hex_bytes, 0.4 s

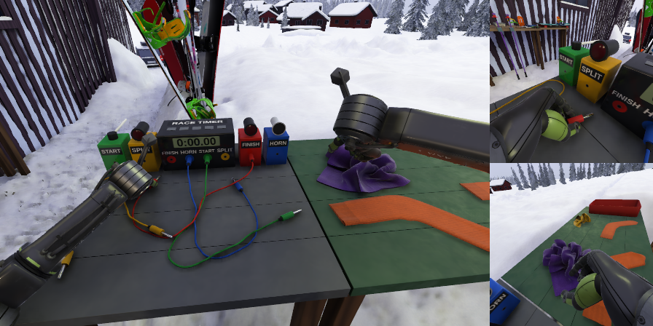R 240 279 510, -20 76 62, 96 2 28, 19, tips 15 23 124, 15 71 125, 7 43 74, -10 40 66, -21 39 59. L -286 425 556, 23 76 61, 93 1 -36, 2, tips 17 -33 125, 16 -57 126, 6 -44 72, -10 -40 64, -21 -39 58. Base. Camera 1219, 0 54 84, 100 0 0

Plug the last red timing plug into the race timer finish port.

8037FF807800800800CD68008008008008008008008008008008008008008008008488027AF800800800FFF8017D97E580081B7E88017FD7CE8018017CE8077FF7E0800800800
